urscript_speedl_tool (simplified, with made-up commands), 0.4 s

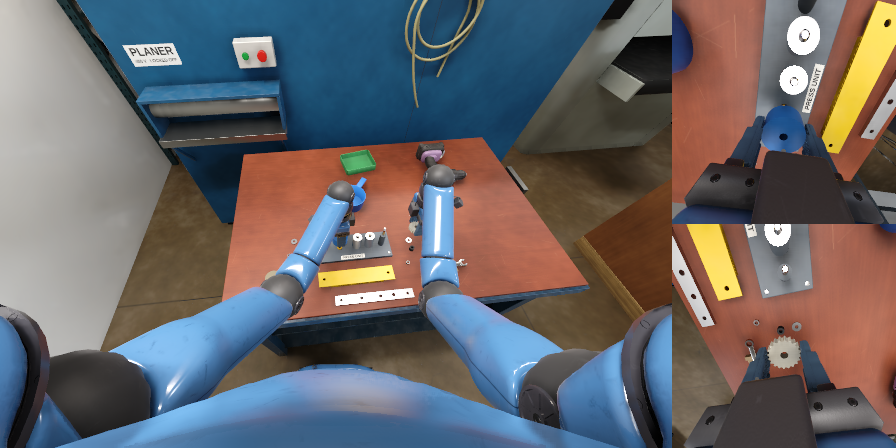R 275 698 478, 0 100 0, -11 0 99, 44. L 14 749 469, 0 100 0, 12 0 -99, 54. Base. Head 0 55. Camera 845, 0 82 57, 100 0 0

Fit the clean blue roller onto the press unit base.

right: speedl(in_tool([0.000, 0.000, 0.000, 0.00, 0.00, 0.00]), a=5)
right: rq_move(162)
left: speedl(in_tool([-0.001, 0.000, 0.095, 0.00, 0.00, 0.00]), a=5)
left: rq_move(133)
set_base([0.000, 0.000, 0.000])
set_head([0.00, 0.00])
